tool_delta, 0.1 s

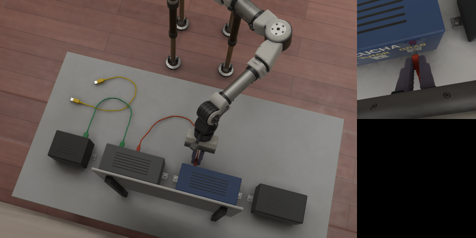R 57 1459 298, -17 81 -56, -96 -2 26, 11. Base. Camera 1509, -1 95 30, 100 1 0

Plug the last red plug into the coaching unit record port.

R506500503500501500489 B500500500
